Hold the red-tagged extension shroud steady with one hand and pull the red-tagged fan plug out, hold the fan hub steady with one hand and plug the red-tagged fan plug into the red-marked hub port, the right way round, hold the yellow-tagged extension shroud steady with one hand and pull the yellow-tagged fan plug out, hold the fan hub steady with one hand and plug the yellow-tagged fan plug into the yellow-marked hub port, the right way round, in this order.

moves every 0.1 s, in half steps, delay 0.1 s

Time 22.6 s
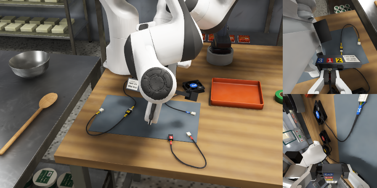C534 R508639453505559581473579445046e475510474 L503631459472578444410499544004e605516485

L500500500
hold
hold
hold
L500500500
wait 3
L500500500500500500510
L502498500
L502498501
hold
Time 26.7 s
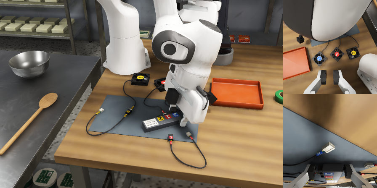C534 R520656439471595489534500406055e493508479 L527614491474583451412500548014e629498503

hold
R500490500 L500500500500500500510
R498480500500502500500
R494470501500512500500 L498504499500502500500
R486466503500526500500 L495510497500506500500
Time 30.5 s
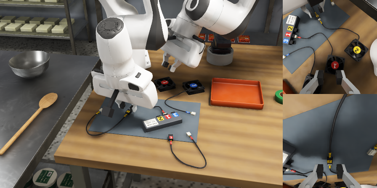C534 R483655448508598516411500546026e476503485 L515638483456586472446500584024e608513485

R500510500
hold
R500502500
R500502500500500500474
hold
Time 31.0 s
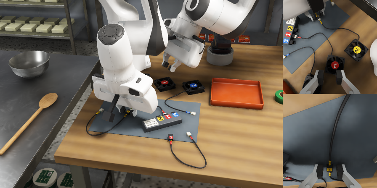C534 R483657448508598516411500546027e476504483 L515638483456586472446500584024e608513485

hold
hold
hold
hold
R500496500 L500500498
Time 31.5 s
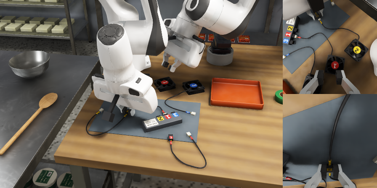C534 R483657448508598516411500546012e476504483 L515638483456586472446500584024e608513485

R500492502503502497500 L495500497
R500486506513504493500 L482498488499496502500
R499480511521508486500 L469496477497494505500
R498480517530512478500 L459494467495492505500
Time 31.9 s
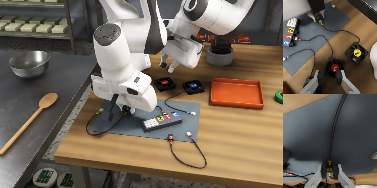C534 R483654449514596523413501549012e475502487 L511638480455584470444500583024e607515484

R499486519536514472500 L453492462495488505500
R499488521540516471500 L453490462494488508500
R497488521540516471500 L455490462494488508500
R497488521540514471500 L454490464494488508500
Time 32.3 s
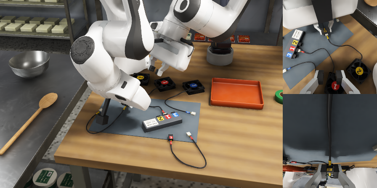C534 R483651453536582545419503559012e469504485 L501636472455581463437501578024e604518483

R497488521540514471500 L452492467494486508500
R499488519538514472500 L448494472494486508500
R498490517535514475500 L446498474494488508500
R499494511526510481500 L455514478495492505500
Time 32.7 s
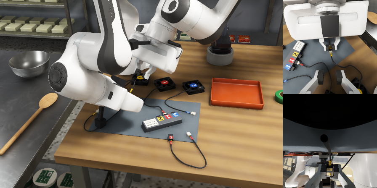C534 R482649458555558560426501567012e461510478 L490635465455577455430500571024e599524482

R500496506514506490500 L468530479497494505500
R499498504507502496500 L479534483
L486528487
L492518494
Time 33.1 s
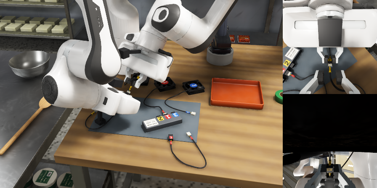C534 R482648458559551562428500569012e458512476 L485641461455576453428500569024e594531480

hold
hold
hold
hold
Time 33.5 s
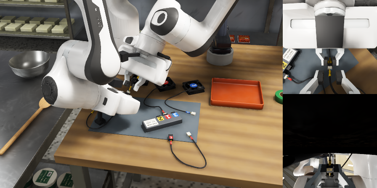C534 R482648459559551562428500569012e458512476 L484642461454576453428500569024e594532480

hold
hold
hold
hold
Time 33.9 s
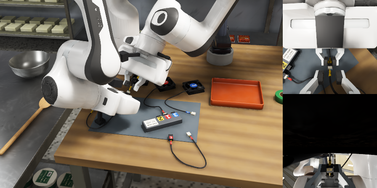C534 R482648459559551562428500569012e458512476 L484642461454575453428500569024e594532480

hold
hold
L498504499
L497506497
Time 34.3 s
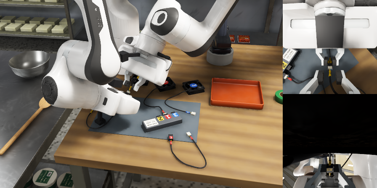C534 R482648459559551562428500569012e458512476 L484642461454575453428500569024e594532480

L497506497
L497502497
hold
hold
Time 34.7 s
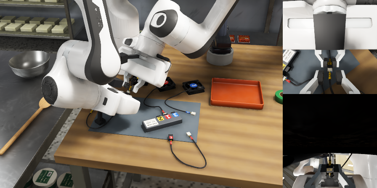C534 R482648459559551562428500569012e458512476 L484643460454576453428500569024e593533479

L500500500500500500476
hold
hold
hold
hold
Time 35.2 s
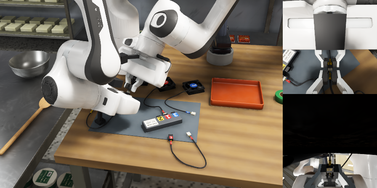C534 R482648459559551562428500569012e458512476 L484643460454576453428500569004e593533479

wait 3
L500498502
L503494503
L506488507
L508482508
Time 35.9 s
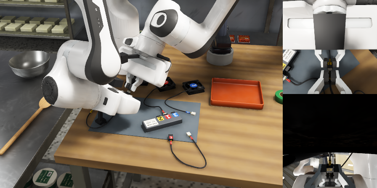C534 R482648459559551562428499569012e459512476 L484643461455576453428500569004e593532480

R497502497498500500500 L512476514
L514474515
L509484510
L505494505
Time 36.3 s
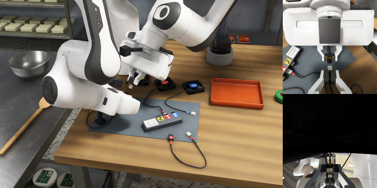C534 R482648458559551562428500569012e458512476 L487638463454575453428500569004e596528481

hold
hold
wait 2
R499502496497498503500 L502500501500498500500
R496504483487494507500 L511504503502492500500
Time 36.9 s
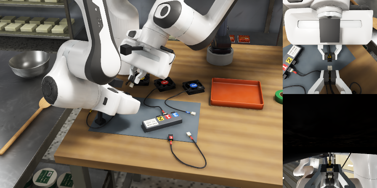C534 R482648458559552562428500569012e459512476 L487638464455576453428500569004e596528481

R494506467477490514500 L520508507502486500500
R493506454469486522500 L529514509501482498500
R491508449465484525500 L534522512501480496500e510502475
R493508454470486520500 L533530514501484496500e521526420
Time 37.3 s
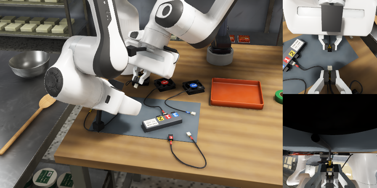C534 R481650451547569555422503562012e464508479 L492640465461577449421500561004e597527480

R494506468477488516500 L522514507501486498500e533544386
R495506472479490514500 L513498503502488501500e537552394
R495504470479492514500 L511496501502488501500e533556411
R493506463473490517500 L520510507500486502500e532584407
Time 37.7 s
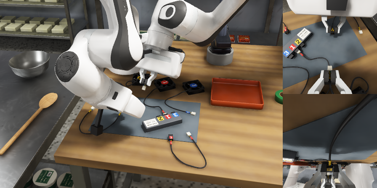C534 R479651443533583545416504554012e467506481 L497643467468578446414501552004e604537458

R490508451467484523500 L530514511500480500500e538614404
R491510447463482524500 L532514511502478500500e536628421
R491512447463484524500 L530514511500478500500e527626446
R495516462473488517500 L522512507500482500500e517594471
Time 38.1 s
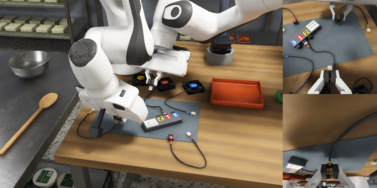C534 R477653432515595526410502544012e472506481 L503645469476579444408500539004e612563441

R497520478484494510500 L514510507500490500500e508554490
R498518490491498504500 Le500524498
R500512498496500501510 L503508505
L501504504
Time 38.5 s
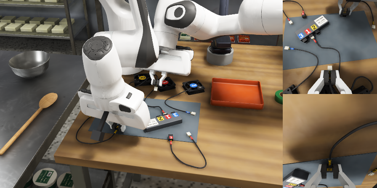C534 R477656428507598516408500540012e472508477 L505646469480579442405500532004e614570439

hold
hold
hold
hold
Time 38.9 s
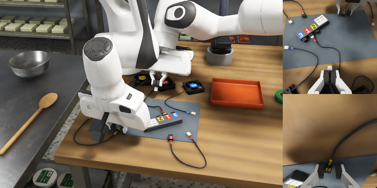C534 R477657428507598516408500540022e472508477 L506646470480579442405500533004e614570439

hold
hold
hold
R500492500500498500500
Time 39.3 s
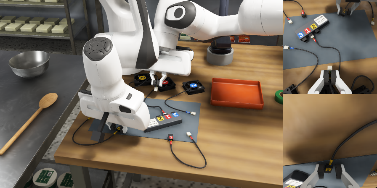C534 R477657428507598516408500540022e472508477 L506646470480579442405500533004e614570439

R500482500500496500500
R504472501498488499500
R509468502497476495500
R515476500492462494500
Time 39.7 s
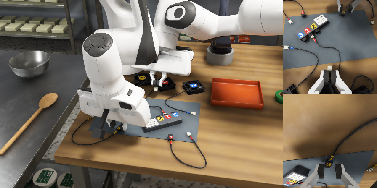C534 R477652428507599515406502533022e473505482 L506646470480579442405500533004e614570439

R519490501492452492530
R522500505491448490500
R521500501489446488500
R521500503489446488500
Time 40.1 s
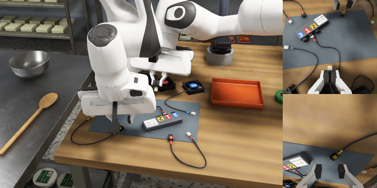C534 R481650429509599511401509496047e472504484 L506646470480579442405500533004e614570439

R521500503489448490500
R521498503489448490500
R521498503489446490500e478502502
R521500501489446488500
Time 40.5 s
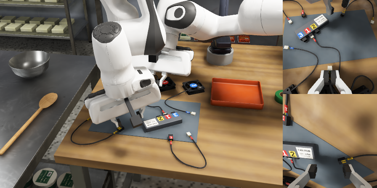C534 R486650429513599507412515455052e469504485 L506646470480579442405500533004e614570439

R521500503489448488500
R521500503489448488500
R521500503489448490500
R519500503491448490500
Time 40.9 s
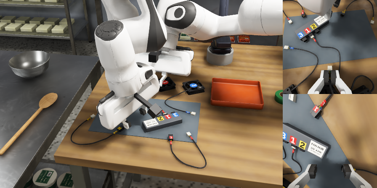C534 R491649430518598505439515422052e464505484 L506646470480579442405500533004e614570439

R521498503491446488500
R521498503489446488500
R521500503489448490500
R521500503491448490500
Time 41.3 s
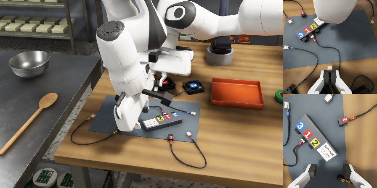C534 R496649430523597506478511403052e458506484 L506646470480579442405500533004e614570439

R521498503491448488500
R519498503489448488500
R517500504489452490500
R515500502494464491500
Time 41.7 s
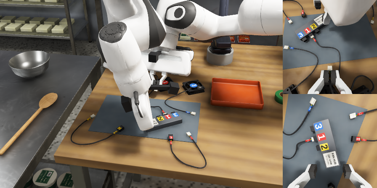C534 R500649431527596509519503402052e451509484 L506646470480579442405500533004e614570439

R511500501497478495500
R504500501
R500500500500498498500
R500500500
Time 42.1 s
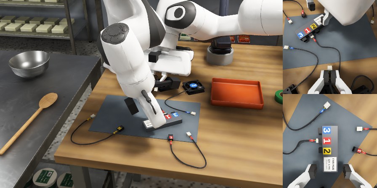C534 R502649431529595510534500406052e449510483 L506646470480579442405500533004e614570439

hold
hold
hold
R500510500
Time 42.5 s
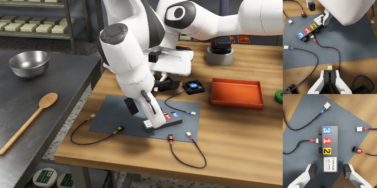C534 R502649431529595510534500406052e449510483 L506646470480579442405500533004e614570439

R500520500
R500530500500498502500
R500532498
R502524500500498500500
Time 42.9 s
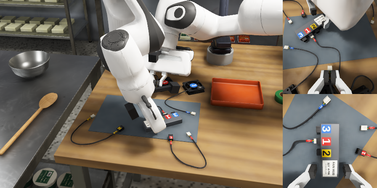C534 R502655431529595511535500406052e449514478 L506646470480579442405500533004e614570439

R500512498
hold
R500500500
R500498502500500500460
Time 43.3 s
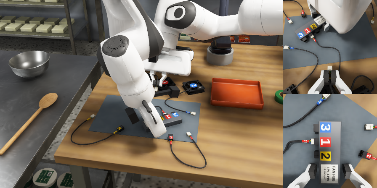C534 R502656431529595511535500406052e449515476 L506646470480579442405500533004e614570439

R500500500500500500460
R500500500500500500460
R500500500500500500460
R500500500500500500490
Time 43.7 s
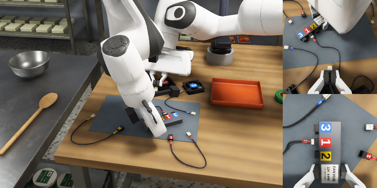C534 R502656431529595511535500406037e449515476 L506646470480579442405500533004e614570439

R500500500500500500490
R500500500500500500490
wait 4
R495486505504506499500 L498496499498502500500
R489472513510514499500 L495492497496504501500
R480470526522526498500 L490484494495506503500
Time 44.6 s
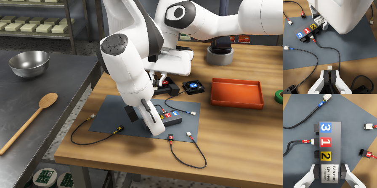C534 R501653432530595513530503405037e448513480 L505646470479578442406500534004e613569439

R471476538532538496500 L485476491491510504500
R466482546536546495500 L482470488489512505500
R464484546538548495500 L482470488489512505500
R465484548540548494500 L482470488489514505500e507488496
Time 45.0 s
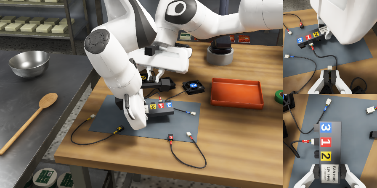C534 R494649442538589525499528404037e443510489 L502640467471573438409500542004e614565440

R464484546540548494500 L483472490489514505500
R464484546540548494500 L482472488489512507500
R464484546540546494500 L482472488491512506500
R471488538532538496500 L482480486493510504500
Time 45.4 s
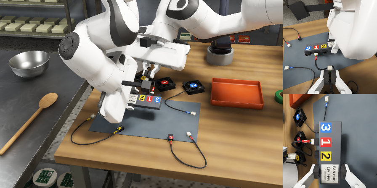C534 R486645452553578533468555423037e440507498 L498633465462567436414500551004e615562439

R478490528524530498500 L483490484493508504500
R487494516514518498500 L485504483
R495498505506506499500 L487512483498502500500
R499500502 L491512488
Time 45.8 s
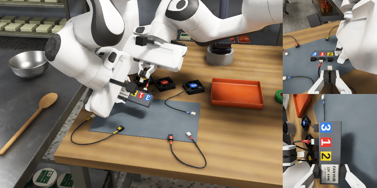C534 R483644456559573534458564435037e440506501 L494633461459564435416500554004e615562439

L496506493
L500502498
hold
hold
hold
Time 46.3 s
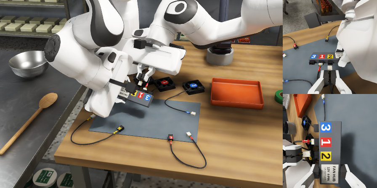C534 R483644456559573534458564435037e440506501 L494634460459564435416500554004e615562439

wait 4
L498502499
L495504497
L495508495499502502500
L497506495
L497506495
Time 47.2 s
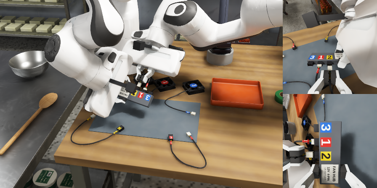C534 R483644456559573534458564435037e440506501 L493636459457563435416500555004e615563439

R500498502 L496504493
R503496503500498498500 L496506493
R505494505 L496508491
R506494507 L496510491
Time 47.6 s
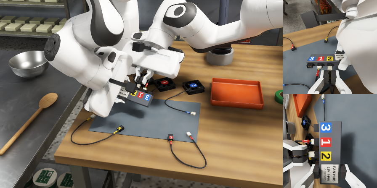C534 R483644456558574534458563435037e440506501 L492636459457563435416500555004e614563440

R508494508501496496500 L495512489
R509492510500494494500 L495514487
R511492510 L495514487
hold
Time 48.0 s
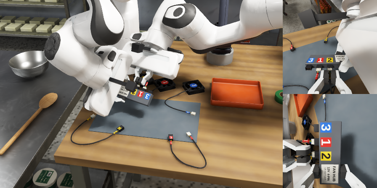C534 R483643456558574534458563434037e441505502 L492636458457563435416500555004e614564440

R508496506 L498512490
R507498504501498496500 L498510492
R504502501501500498500 L499508494e501512498
R502502500 L501506496
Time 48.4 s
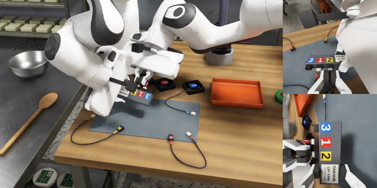C534 R483644456558574534459563434037e440506501 L492637458457563435416500555004e614564439

R501502498502500500500 L500502498
hold
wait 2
R500500500 L500500500500500500510
hold
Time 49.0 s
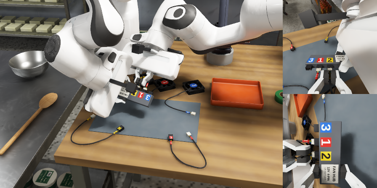C534 R483644456559573535459564435037e440506501 L492637458458563435416500555004e614565439

hold
hold
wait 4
L500498500
L500494502
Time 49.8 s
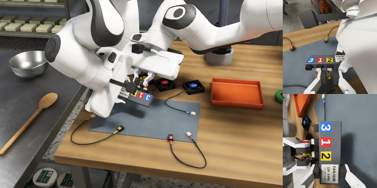C534 R483644456559573535459564435037e440506500 L492637458458563435416500555014e614565439

L503486503
L506480507
R500500498498500500500 L511474512
R501502496496498501500 L520470515501500498500
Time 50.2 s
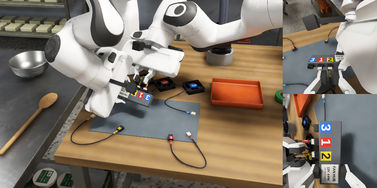C534 R483644456559573535459564435037e440506501 L493634459458563435416500555014e615562439

R503506489486492503500 L536468513505500497500
R505510478477484508500 L557466504511498493500e550478477
R507514471470478512500 L571464496514496490500e565478473
R508516467466476513500 L577462493514496490500e572478474
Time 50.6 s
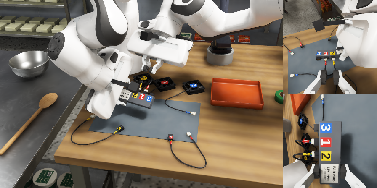C534 R484646452553580530462553424037e441506499 L503626461460568438416500554014e625557435

R508518467464476513500 L579462492516496490500e577478476
R508518467462476514500 L580462492516496490500e579480480
R510516466462476514500 L581462494516498490500e580482484
R508516465464476513500 L581464494516498490500e581486488
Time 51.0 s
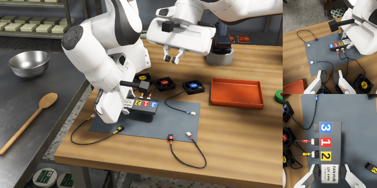C534 R486650445540590515475527407037e443507494 L520618460466577446415499553014e643552431

R510516465468478510500 L574466491514496490500e575490493
R514518467471480509500 L563472494512496491500e563496496
R521518468479486507500 L543480497509498494500
R526518471489494505500 L522490497505498497500
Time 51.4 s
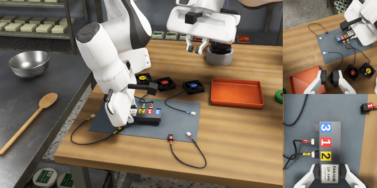C534 R488654438532595500489503401037e447511484 L535611459472584453414500551014e657551430

R523514478
R514508488
R505502495500500500510
R501500498500500500509
